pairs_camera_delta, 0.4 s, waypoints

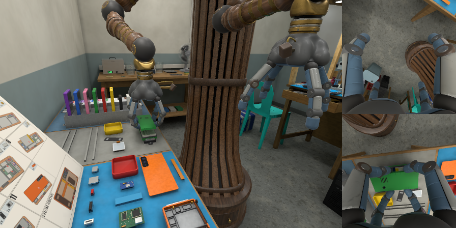R -102 33 705, -2 93 37, -55 30 -78, 67, tips 0 -44 177, 41 -12 175, -8 42 177, -46 12 175. L 309 -24 469, -2 93 38, -100 -2 1, 195, tips 0 110 179, 110 0 179, 0 -110 179, -110 0 179. Base. Camera 362, 2 -93 -37

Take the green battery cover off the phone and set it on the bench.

R: position x=-5 y=+1 z=-5 grip=-15 thumb thumb_x=-1 thumb_y=+19 thumb_z=-8 index index_x=-12 index_y=+28 index_z=-5 middle middle_x=+24 middle_y=-26 middle_z=-12 ring ring_x=+14 ring_y=-29 ring_z=-5 | L: position x=+0 y=+0 z=+0 | base forward=+0 left=+0 turn_left=+0.0
